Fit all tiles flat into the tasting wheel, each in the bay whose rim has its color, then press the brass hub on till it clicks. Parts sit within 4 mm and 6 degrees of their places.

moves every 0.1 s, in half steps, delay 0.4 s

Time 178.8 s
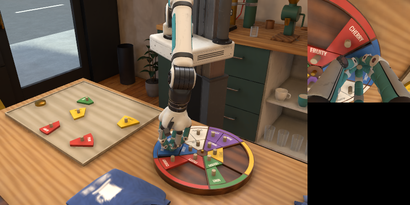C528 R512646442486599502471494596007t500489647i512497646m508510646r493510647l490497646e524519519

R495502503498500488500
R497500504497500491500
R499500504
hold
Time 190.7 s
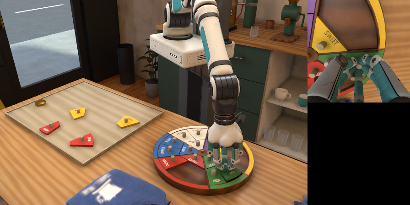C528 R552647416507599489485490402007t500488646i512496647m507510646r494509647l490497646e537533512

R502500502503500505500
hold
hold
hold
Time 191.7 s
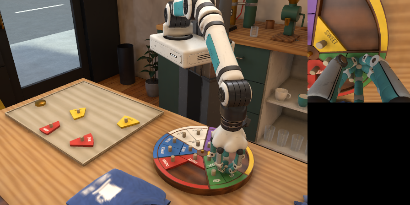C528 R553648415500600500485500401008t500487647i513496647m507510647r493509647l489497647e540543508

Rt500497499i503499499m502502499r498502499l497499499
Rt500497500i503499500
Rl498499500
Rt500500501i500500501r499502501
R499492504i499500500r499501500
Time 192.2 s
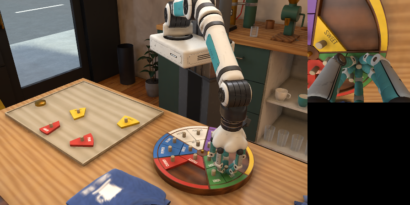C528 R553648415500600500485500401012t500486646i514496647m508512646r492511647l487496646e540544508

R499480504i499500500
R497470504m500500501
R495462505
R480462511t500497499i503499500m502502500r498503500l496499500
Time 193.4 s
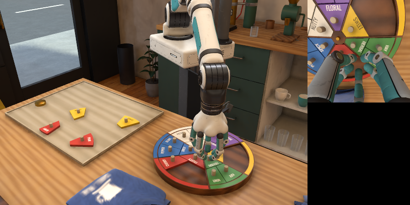C528 R536638421500600499485499401024t500480647i519494646m512516647r488516646l481494646e533530513

R390498544500502502500
R390496544500502502500
R390496546
R390496546500502500500
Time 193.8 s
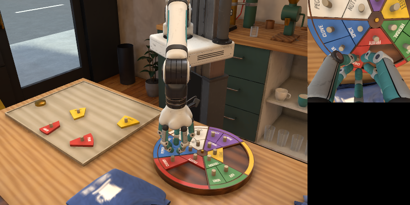C528 R512638431500600500483500401024t500480647i519494646m512516647r488516646l481493647e522522517

R390498546
R390498546
R390500546500502502500
R390500546
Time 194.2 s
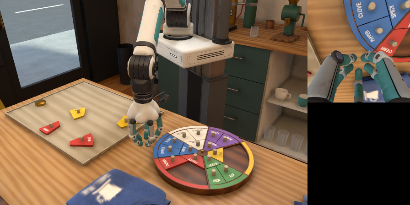C528 R487637440500600500482500402024t500480647i519494646m512516647r488516646l481493647e510518522

R390502546500502500500
R392504544
R396506542502502502500
R411508539502502502500
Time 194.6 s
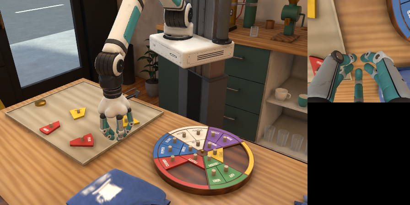C528 R463638449500600499481499402024t500480647i519494646m512516647r488516646l481493647e499517526

R431512530
R452510521
R476508512
R491504507
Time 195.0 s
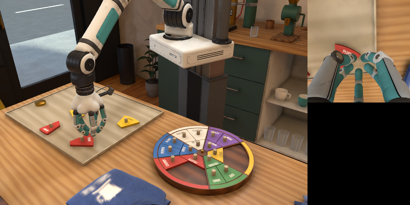C528 R439639458500600500480500402024t500480647i519494646m512516647r488516646l481493647e488520530

hold
hold
hold
R501504504498502500500
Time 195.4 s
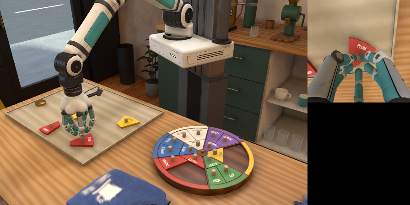C528 R430642462500600500480500402024t500480647i519494646m512516647r488516646l481493647e482524531

R501514506
R501522506
R501526504
R501524504
R500518502
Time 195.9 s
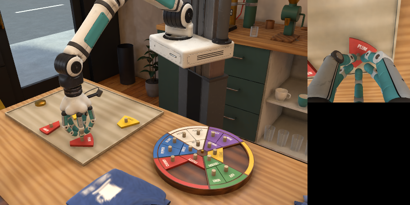C528 R430643462500600500479500402024t500480647i519494646m512516647r488516646l481493647e482524531

R500510502
Rt500502500i499500500m499498500r501499500l502501500
R502500502t500506500i495501500m497496500r503497500l505502500
Rl506502500
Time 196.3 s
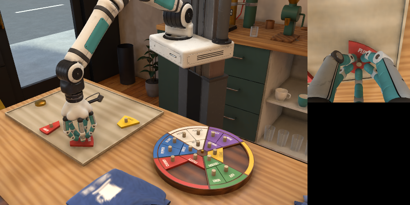C528 R430649463500600500479500402024t500480647i519494646m512516647r488516646l481493647e481527530

Rt500506500i495502500m497495500r503496500l506502500
Rt500506500i495502500m497495500r503496500l506502499
Rt500506500i495502500m497495500r502496500l506502499
Rt500502500i495502500r503496500l506502500
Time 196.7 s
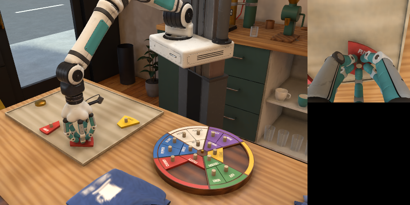C528 R430650463500600499479499402019t500483647i517494647m511515647r490515646l483494647e480528530

Rt500503498i498501499m498497498r501499499l502501499
Rt500508496i492503495m494492494r505493495l509503495
Rt500513493i485505490m490486489r508488491l515505489
R501496504t500515491i481506487m487483486r511484488l519506486
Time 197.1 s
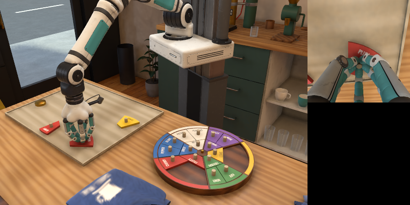C528 R430650463500600499479499402010t500488648i513496647m508511648r492511647l488496647e480528530

R501484504i482505488m488483487l518505487
R502470502r510485489
R504460499500502500500
R511454496500508500500t500513492
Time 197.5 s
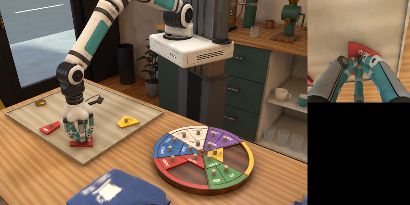C528 R430650463500600500479500402008t500489647i512497647m508511647r493510646l490497647e480528530

R530458487500526500500
R552466476500544500500
R579478464500562500500
R594486454500576500500
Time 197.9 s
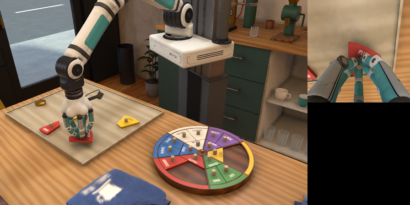C528 R431644462500600499477499403007t500490647i511497646m507510647r493510646l490497646e481525531

R601492451500584500500
R601496451500586498500
R603498451500584498500
R603498451500584500500
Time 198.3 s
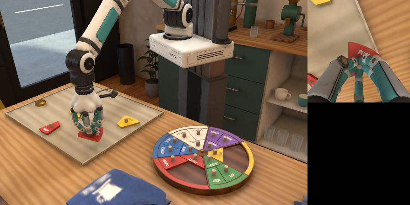C528 R444638455499600500443499418007t500490647i511496646m507510647r493510646l490497646e488520530

R601498451500586500500
R601498451498586500500
R601498451498584500500
R603498451500584500500
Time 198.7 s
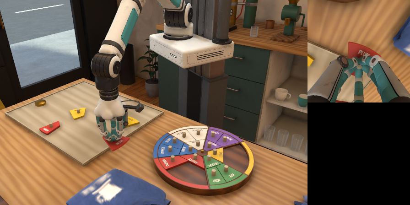C528 R466638444500600501405500468007t500490647i511496646m507510647r493510646l490497646e498520524

R602500453500586500500
R600500453498586500500
R600502453498586500500
R590508457500576500500
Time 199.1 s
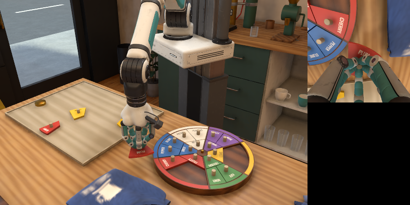C528 R488638433500600501405499531007t500490647i511497646m507510647r493510646l490497646e508523519

R572514465500560500500
R548516479498542500500
R526518492498522500500i483505489r511486489l517506489
R510516500498508500500t500511493i486504491m490485490r510488491l515505491
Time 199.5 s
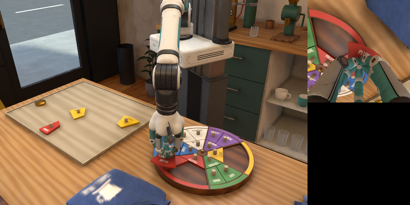C528 R510639422500600501442499581007t500489647i511497646m507510647r493510646l490497646e518529513

R504512501t500509495i488503493m492487492r508490493l512504493
R502506502
R502502502
hold
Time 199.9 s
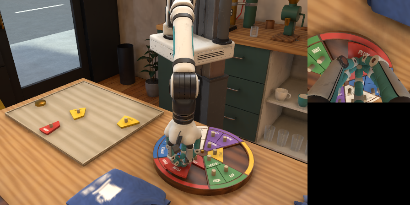C528 R519643417500600501465499594007t500490647i511497646m507510647r493510646l490497646e524537510

hold
hold
R503498507493502505500
R506500511488504510500
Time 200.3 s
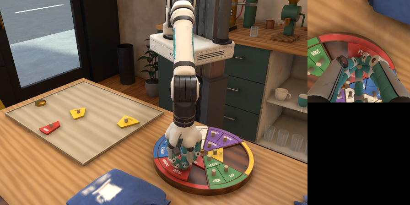C528 R519645417500600500465500594008t500489647i512496646m508510647r493510646l489497647e524538509

R508500511486504512500t500511494i487504492m491487490r508489492l513505491
R507502509486502512500
R505504507
R505502507m491487491l513504492
R501502504505500495500
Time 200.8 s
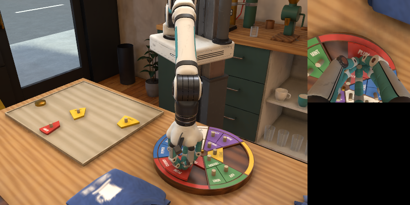C528 R520645417496600496467502594008t500489647i512496646m508510647r493510646l489497647e525534511

R498504500512500490500
R494508499514500490500
R494506501512500490500
R495502503507500493500
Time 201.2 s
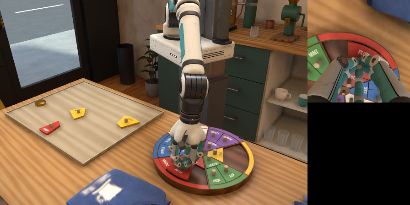C528 R521646418491599490467506594008t500489647i512496646m508510647r493510646l489497646e527531512

R498500502503500496500
Rm490486490l514505491
Rt500512493i485505490m489485489r510487490l516505490
Rt500514492i483506489m488483487r511486489l518506488
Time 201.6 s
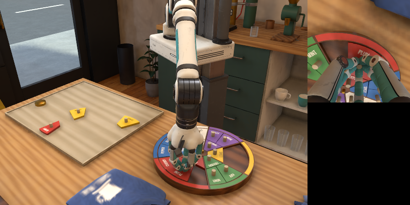C528 R520648418498600499467500595008t500489647i512496646m508510647r493510646l489497646e525537510

hold
Rt500510494i487504492m491487491r508489492l514504491
Rt500503499i496501498m497496498r503496498l505501498
Rt500499500i501500500m500501500r499500500l499500500
Rr500501500l499500500
R499500504t500499499m500501499r500501499
Ri501500499m501501499r500501499l499500499
Rt500497500i503499500m502502500r498502500l497499500
Rt500496500i504499500m502503500r498503500l497499499
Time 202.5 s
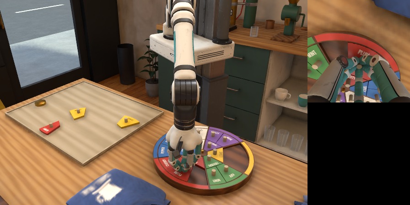C528 R520648418500600500467500595010t500488647i513496647m508511647r492511647l488496647e524539509

Ri503499500m501502500r498502500
Rt500497500i501500500r499500500
R502496502t500499500i499500500r501499500
R502486502t500501500r501499500
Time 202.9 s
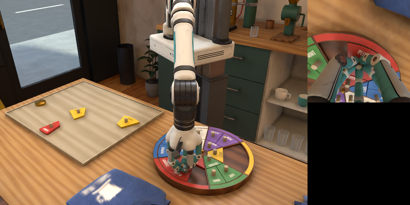C528 R520648418500600500467500595014t500486647i514495646m509513647r492512646l486496647e524539509

R501474504t500501500l500500501
R497466506m500499500r500500501
R489462508t500498500i502499500m501501500r498502501l498499501
R469464517t500496500i504499500m502503500r497504500l496498500
R449472530500498500500m502503500r497503500
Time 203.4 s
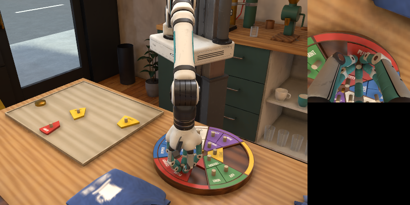C528 R520647418500600500467500595017t500483647i516495646m510514647r491513646l484495646e524538509

R422480545
R402486556l499500500
R391492562502498500500
R387496563
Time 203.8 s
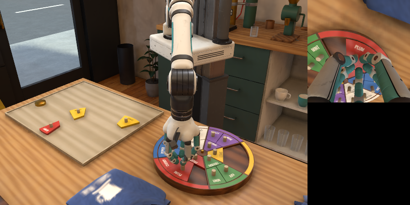C528 R517640420500600500467500595019t500482647i516494646m510514646r490514647l483495647e523532512

R385498565
R387498565500498500500
R387496565
R387496565
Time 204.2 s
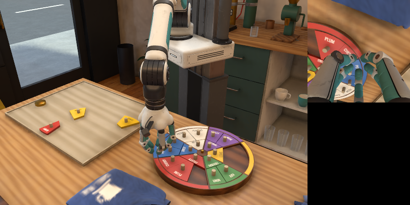C528 R497638431500600500466500594024t500480647i519494646m512517647r488516647l481494647e513523517

R385496565500498502500
R387498565
R387498565
R387498565500498500500
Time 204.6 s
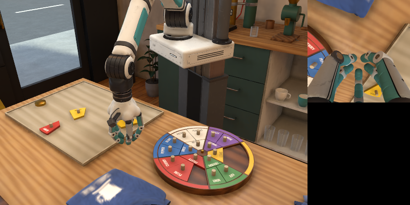C528 R471638444501600500465500594024t500480647i519494646m512517647r488516647l481494647e501518524

R387498565
R387500565
R387502565502498502500
R387502565
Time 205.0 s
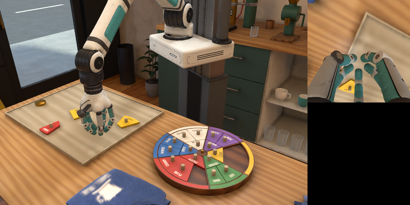C528 R446637458500600500464500593024t500480647i519494646m512517647r488516647l481494647e490517531

R391506564
R397508561500498500500
R415510550
R438510537
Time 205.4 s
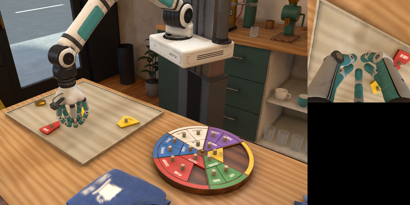C528 R421638472501600500463500593024t500480647i519494646m512517647r488516647l481494647e478521537

R464510523500500502500
R484506512
hold
R499498504
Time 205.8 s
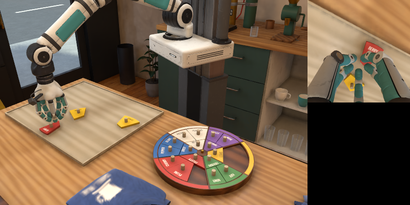C528 R399640484501600501461500592024t500480647i519494646m512517647r488516647l481494647e467528542

hold
R502498502
hold
hold
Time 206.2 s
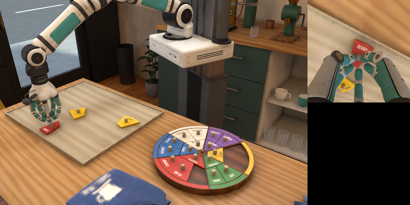C528 R393642487500600501461499592024t500480647i519494646m512517647r488516647l481494647e464531543

hold
hold
R502498502
hold
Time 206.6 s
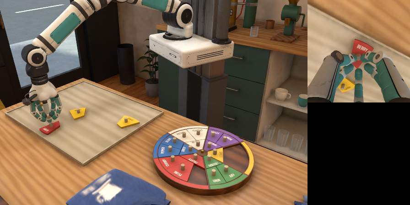C528 R394642487500600501461499592024t500480647i519494646m512517647r488516647l481494647e464531543

hold
R504504503498500500500
R504514503
R503524505498500502500
R501528504
R501524504
R502518502
R502510502
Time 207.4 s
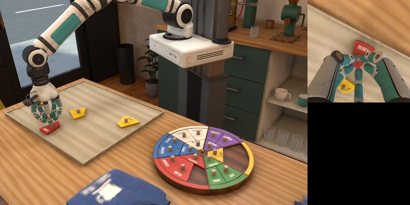C528 R394644487500600500461500592024t500480647i519494646m512517647r488516647l481494647e464532543

R502504502t500502500i499500500m499499500r501499500l502500500
Rt500505500i496501500m497496500r503496500l505501500
Rt500505500
Rt500505500i496501500m497496500r503496500l505502500
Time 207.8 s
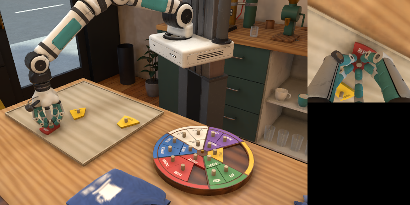C528 R394649487500600500461500592024t500480647i519494646m512517647r488516647l481494647e463534542

Rt500505500i495502500m497495500r503496500l505502500
Rt500505500m497496500r503496500l505502500
Rt500505500i495502500m497495500r503496500l505502500
Rt500500499m500499499r501499499l506502499
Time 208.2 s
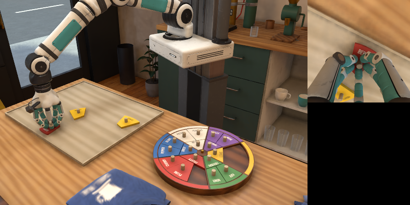C528 R394650487500600500461500592018t500484647i517494647m510514647r490514647l484494647e463535542

Rt500504498i496501498m497495497r503496497l505501497
Rt500509494i489503493m492489492r507490492l511504492
Rt500514492i483505488m488484488r511485488l516505488
Rt500514492i482506488m488483487r512484488l518506488
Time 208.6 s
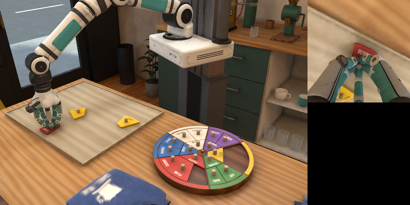C528 R394650487500600499461500592010t500488648i513496647m508511648r492511648l488496648e463535542

R502496502
R502484502r511485489
R502470502
R504458501
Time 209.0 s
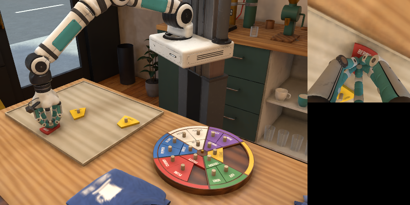C528 R394650487500600500461500592008t500489647i512496646m507510647r493510646l489497646e463535542

R511454496
R531460485500496500500
R553468474500494500500
R577478461502492498500
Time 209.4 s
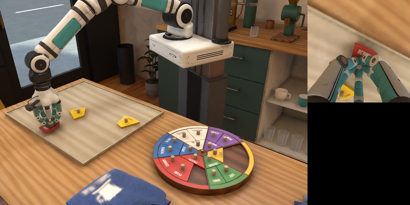C528 R394647487500600499461500592007t500489647i511496646m507510647r493509646l490497646e464533542

R595486448502490498500
R608492442500490500500
R613494441500490500500
R614498441500490500500
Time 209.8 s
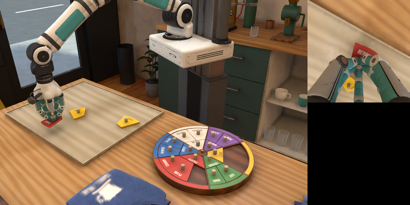C528 R401639484499600499459500591007t500489647i511496646m507510647r493509646l490497646e468526542

R615498439500490498500
R615498439500488498500
R613498439500488500500
R614498441498490500500
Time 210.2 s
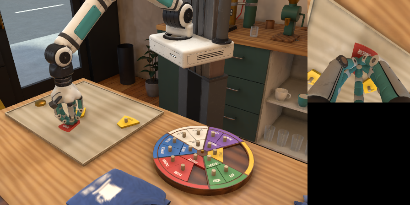C528 R423637471499600500452499588007t500489646i511496646m507510647r493509646l490497646e479520536

R614496441498490498500
R614496441500490498500
R615498439500488500500
R615498439498488500500
